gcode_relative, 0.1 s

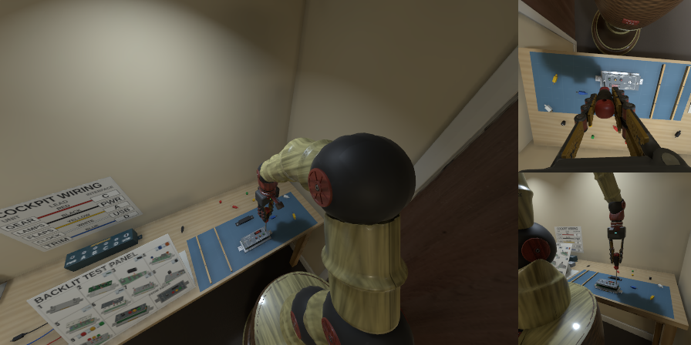R 430 -63 1066, 0 0 -100, -19 98 0, 31. Base. Camera 48 156 1779, 64 -30 -71, -43 -90 0

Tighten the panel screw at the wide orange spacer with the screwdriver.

G91 G1 X0.2 Y-1.3 Z-0.1 A0.4 B-0.1 C-12.7 S22.1
